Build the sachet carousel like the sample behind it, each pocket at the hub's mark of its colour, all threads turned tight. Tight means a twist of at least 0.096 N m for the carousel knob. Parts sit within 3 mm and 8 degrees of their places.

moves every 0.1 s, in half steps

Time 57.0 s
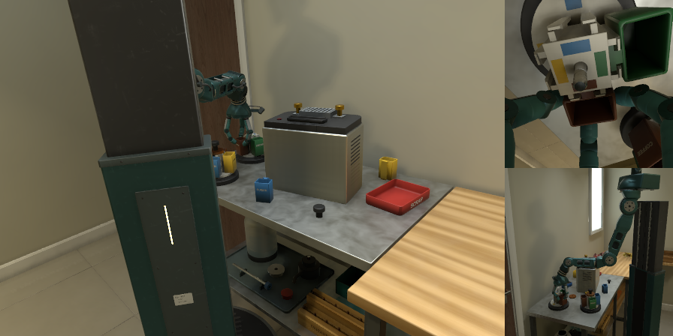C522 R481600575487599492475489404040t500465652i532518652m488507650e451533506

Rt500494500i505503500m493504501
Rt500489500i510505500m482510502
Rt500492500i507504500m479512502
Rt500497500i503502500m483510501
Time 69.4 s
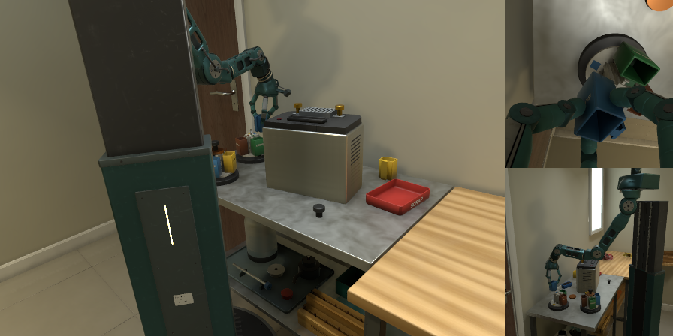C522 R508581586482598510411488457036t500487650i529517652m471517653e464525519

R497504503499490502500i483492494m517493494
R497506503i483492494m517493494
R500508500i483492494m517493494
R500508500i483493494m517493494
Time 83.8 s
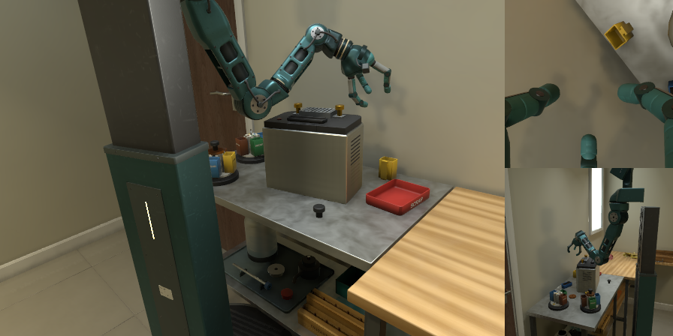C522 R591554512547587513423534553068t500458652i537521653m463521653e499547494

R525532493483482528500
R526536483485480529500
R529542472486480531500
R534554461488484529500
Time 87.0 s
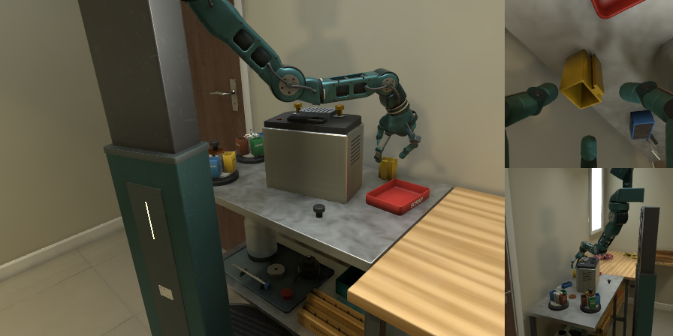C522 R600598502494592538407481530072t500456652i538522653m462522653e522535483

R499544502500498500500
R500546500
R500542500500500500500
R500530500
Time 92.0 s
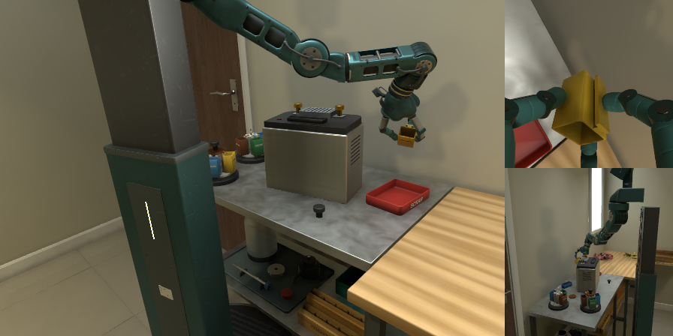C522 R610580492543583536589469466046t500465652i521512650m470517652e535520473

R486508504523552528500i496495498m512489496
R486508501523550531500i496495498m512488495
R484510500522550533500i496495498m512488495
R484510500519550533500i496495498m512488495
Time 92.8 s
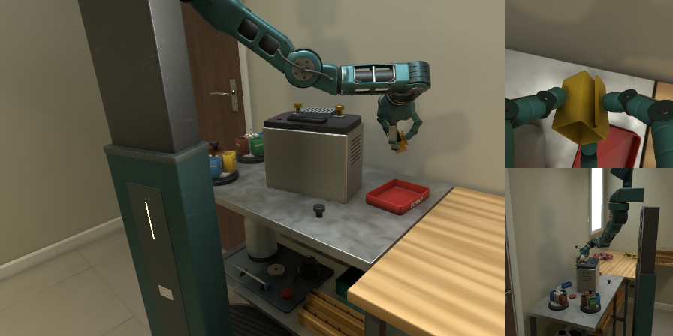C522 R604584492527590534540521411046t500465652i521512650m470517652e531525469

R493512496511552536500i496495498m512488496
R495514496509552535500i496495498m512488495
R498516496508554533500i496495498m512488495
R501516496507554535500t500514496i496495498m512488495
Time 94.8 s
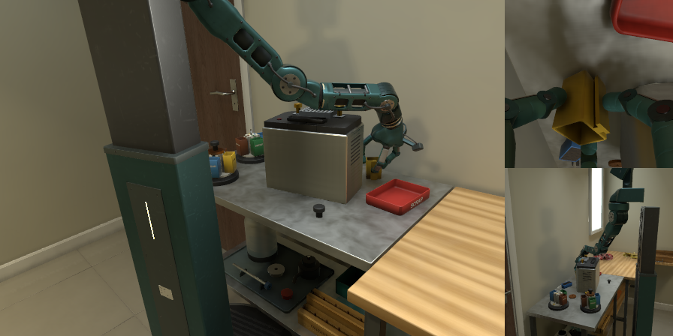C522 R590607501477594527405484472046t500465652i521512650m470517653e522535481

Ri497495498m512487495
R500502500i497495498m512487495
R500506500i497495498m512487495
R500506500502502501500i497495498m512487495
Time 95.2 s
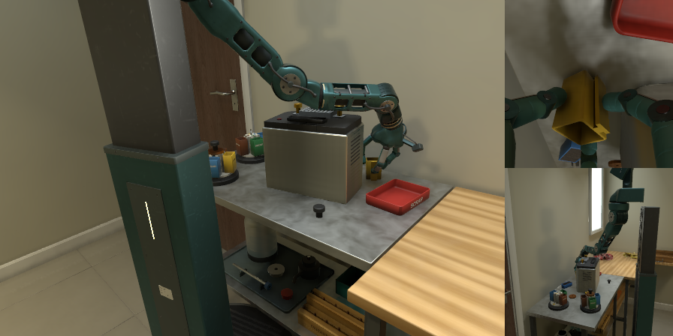C522 R590608501476593527405484471046t500465652i521512650m470517653e523534481

R499506502i497495498m512487495
R500508500i498495498m511487495
R500508500498500499500i498495498m511487495
Ri498495499m511487495
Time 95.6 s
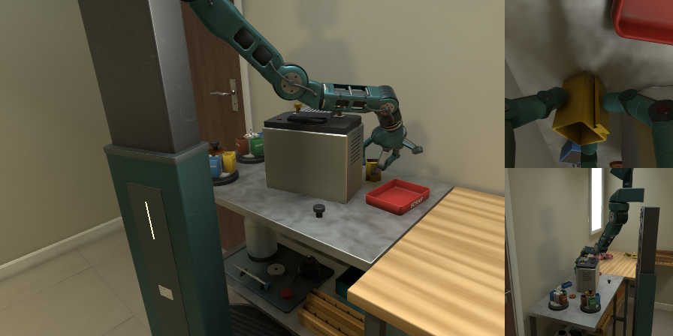C522 R590609501477593527405484472046t500466652i521512650m470517652e523534481

Ri498495499m511487495
Ri498495499m511487496
Ri498495499m511487496
Rt500510497i498496499m509491497
Rt500503499i499499500m503497499
Rt500499500i501500500m499500500
Rt500499500i501501500
Rt500498500i502501500m499501500
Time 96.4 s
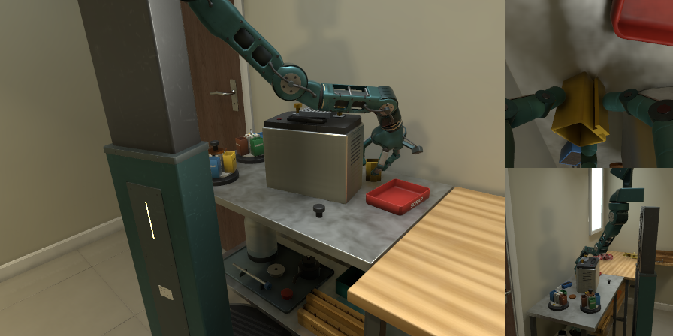C522 R590609501477593527405484472049t500464652i522513650m468518653e523534481

R499502502t500498500i503502500m498501500
Rt500494500i507504501m495503500
Rt500491500i514508502m492504500
Rt500494500m495503500
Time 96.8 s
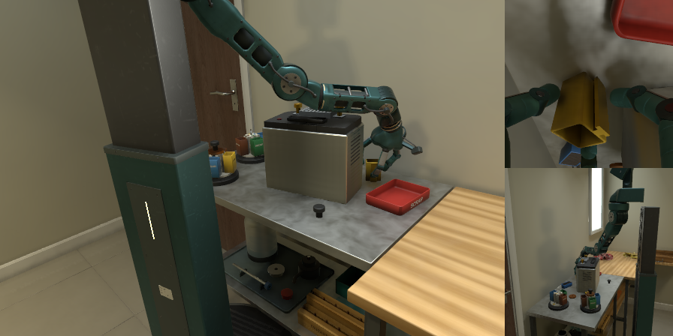C522 R590610501477593527405484472066t500456652i532518652m463522653e523534481

Ri509505501
Ri505503500
hold
hold
hold
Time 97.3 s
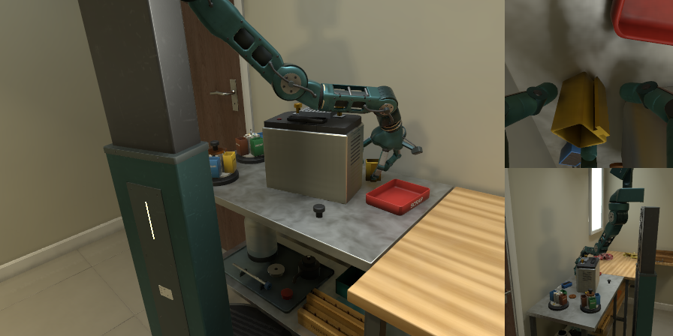C522 R590610501477593527405484472072t500455652i538522652m462522653e523534481

R500492500
R500484500
R500472500
R500460500t500502500i498499500m502499500
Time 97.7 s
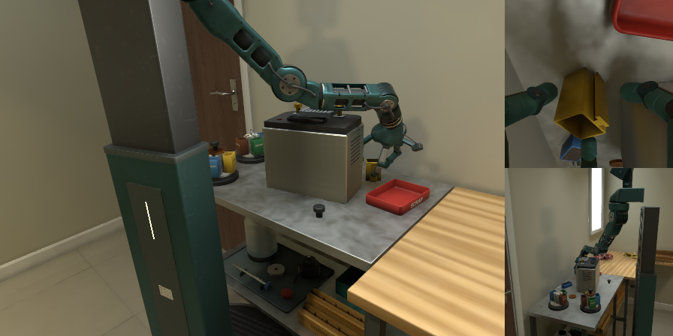C522 R590606501477593527405484472073t500455652i539522652m462522653e522535481

R500446500t500504500i496497500m505497499
R503436497503498500500t500502500i498499500m502499500
R513422488509486492500t500504499i496498499m505497499
R526410480514474483500t500499500i501500500m499501500
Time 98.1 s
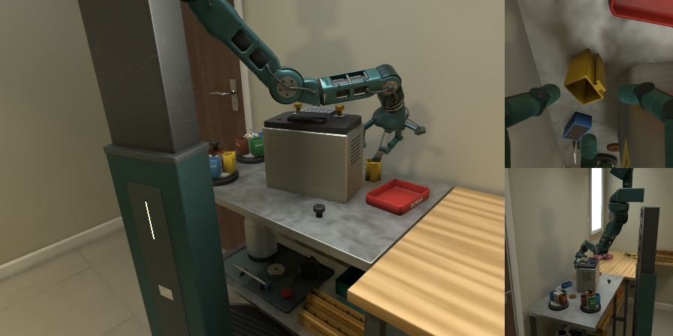C522 R591593500478593529406488468066t500459652i536521652m465520652e521536479

R535408472517464475500t500499500
R536412471519458469500
R534426474520454465500
R530442478517452462500
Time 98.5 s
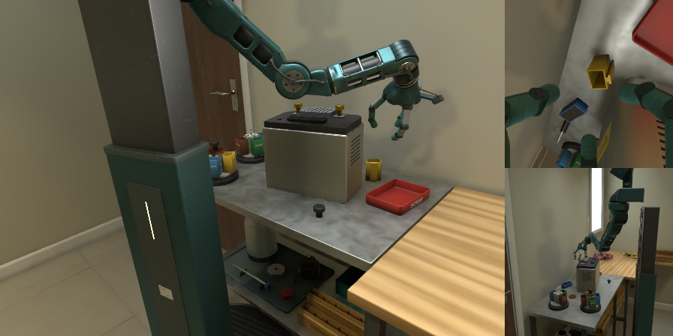C522 R599574495489593536420513442067t500458652i536521652m464521652e525531473

R524460484513452461500
R519472490510452458500
R512488495507452458500
R510498498504454456500
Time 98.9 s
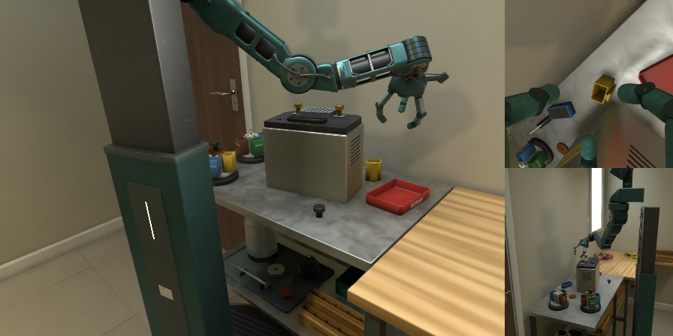C522 R603568493503591542453538420068t500458652i536521652m464521652e528528468

R507508501501454456500
R505514504498454456500
R502520507496454456500
R502524507491456455500
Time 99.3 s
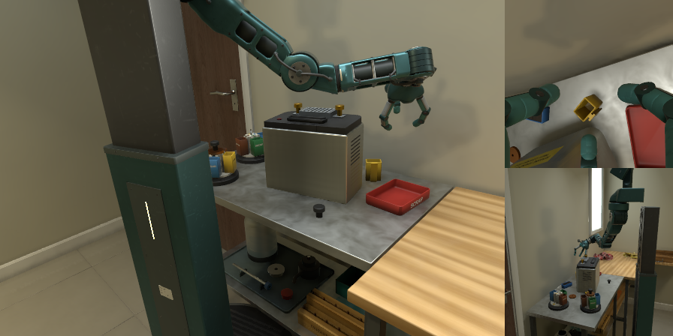C522 R605570493518588545497546411068t500458652i536521652m464521652e529527466

R502524507488456455500
R499526507487454457500
R499526507486454458500
R500524506484454457500
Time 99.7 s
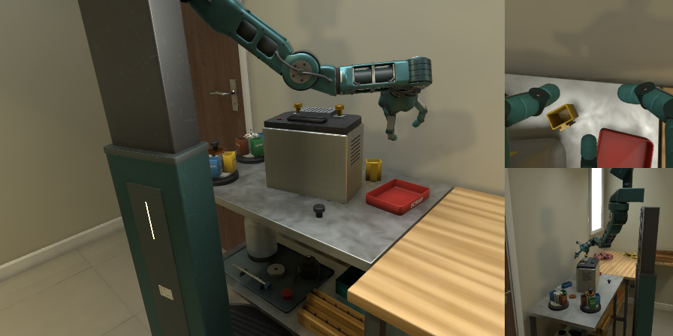C522 R605576495531584545539532414068t500458652i536521652m464521652e530526467

R502522504482454457500
R503520503479456460500
R504516501478456462500
R505512497476454463500
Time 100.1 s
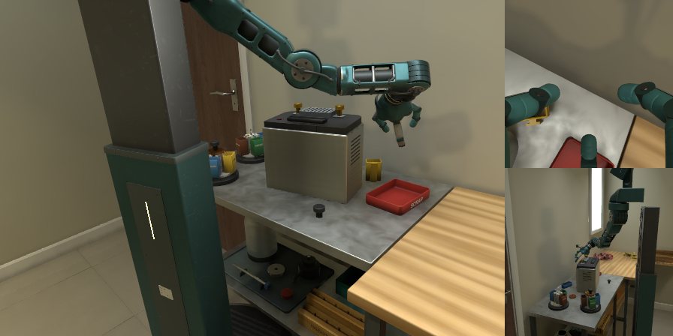C522 R606580495541579545572503430068t500458652i536521652m464521652e531525469

R508506494475452465500
R511498491474452466500
R512494489474452469500
R512492486472452471500
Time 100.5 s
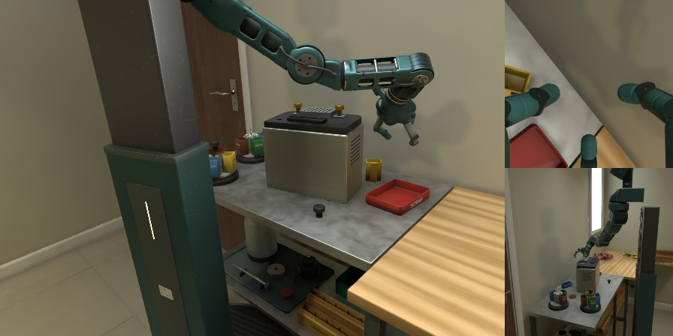C522 R608580493544577546588472462068t500458652i536521652m464521652e533522470

R512488486471450472500
R512486486470448474500
R510488485470448477500
R510488485470448479500
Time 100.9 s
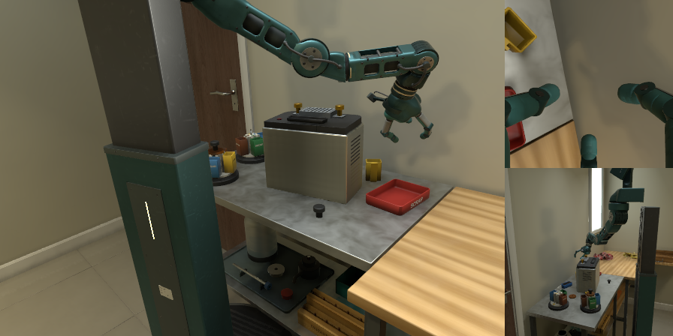C522 R610578490542578546587451504068t500458652i536521652m464521652e536519472

R509492487470448482500
R505496488469448484500
R499502492468446485500
R495508496468446488500
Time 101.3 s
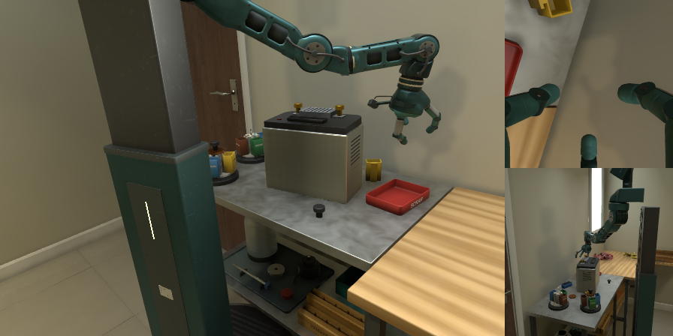C522 R611577487534584543570447548068t500458652i537521652m464521652e538517476

R492516501470446492500
R488520505468444494500
R484524510470444495500
R483526514470446495500
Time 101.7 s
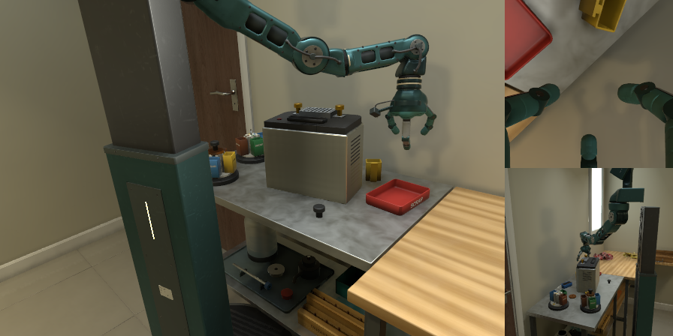C522 R608581488523591535540459582068t500458652i537521652m464521652e536519481

R479528521470444498500
R476528524469444499500
R474528527469444499500
R472526532470444501500
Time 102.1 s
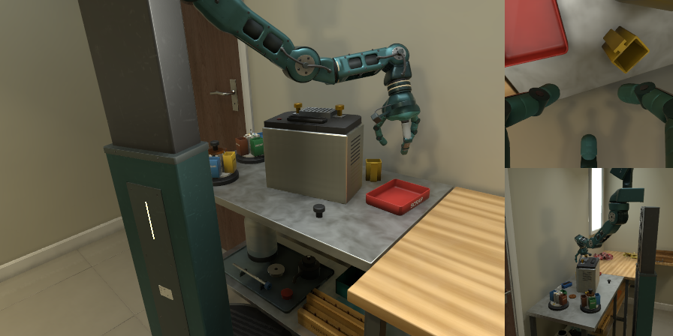C522 R603588492512597520501480598068t500458652i537521652m464521652e531525489

R473524534470446503500
R471522536470446503500
R469520539472444505500
R469518542472446508500
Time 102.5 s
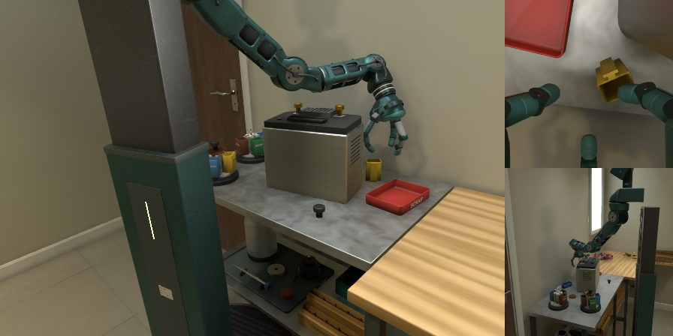C522 R597593499504600502461500592068t500458652i537521652m464521652e524531497

R471516539474452509500
R477512533479460508500
R485508524486470507500
R490504515490480505500
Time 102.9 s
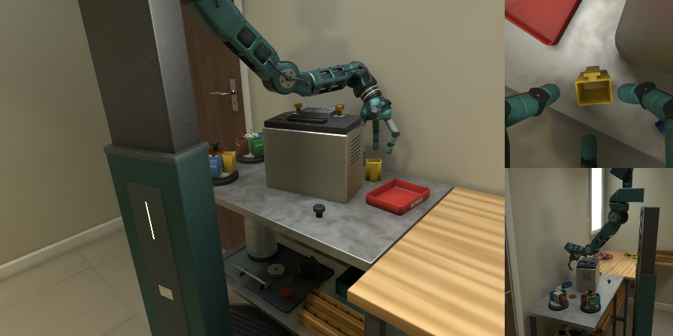C522 R592595506500599486435511575068t500458652i537521652m464521652e519534502

R493502508
hold
hold
R500508500
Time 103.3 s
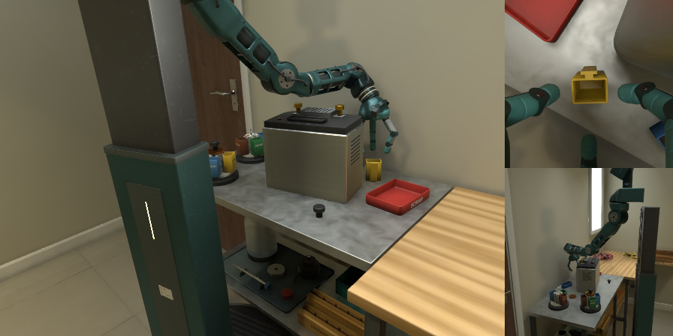C522 R591595507500599484432511572068t500458652i537521652m464521652e519534503

R500518500
R500528500
R500536500
R501536498
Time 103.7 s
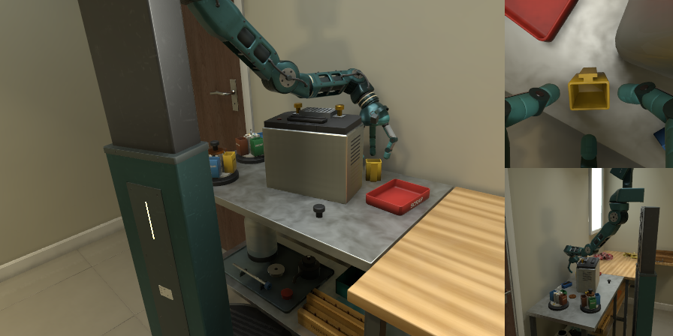C522 R591601507499599484432511572068t500458652i537521652m464521652e520533503

R500532500
R500522500
R500512500
hold
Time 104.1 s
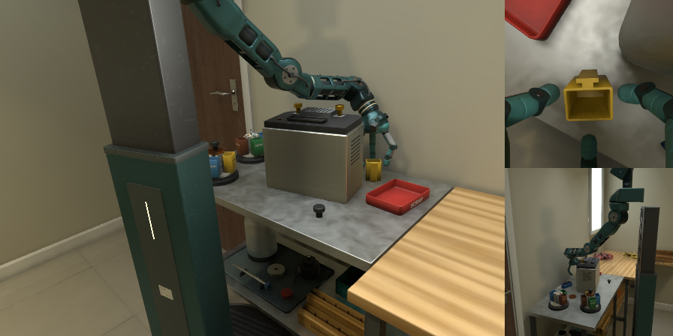C522 R591606507500599484432511572068t500458652i537521652m464521652e521531504

hold
Rt500502500i498499500m502499500
Rt500508500i493496500m507496500
Rt500512500i490494500m510494500
Rt500511500i490494500m510494500
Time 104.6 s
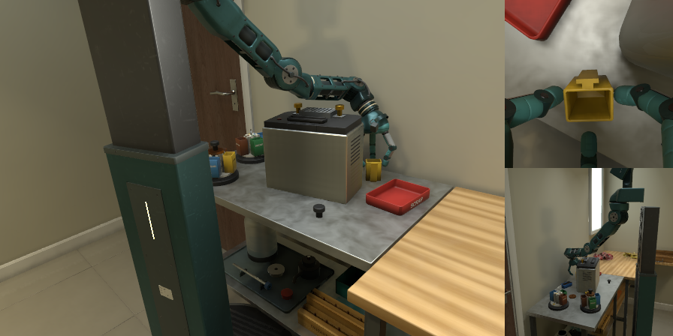C522 R591606507500599484432511572054t500465652i531518652m469518652e521531504

Rt500508500m510494500
Rt500498500i501501500m510494501
Rm510494500
Rm511494500
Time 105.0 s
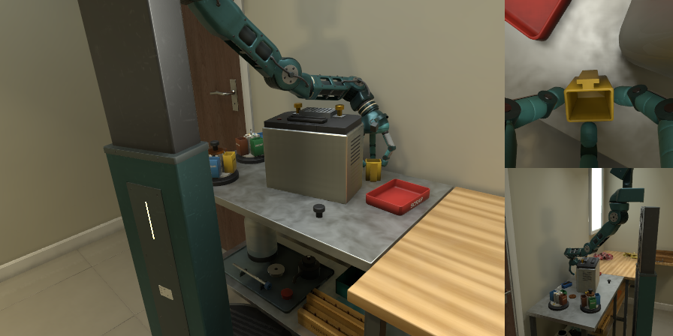C522 R591606507500599484432511572045t500465653i531518653m481511653e521531504

Rt500504499i496498499m502499499
Rt500509498i490494497m504498496
Rt500513497i485491495m508495494
Rt500513496i484491494m510494494
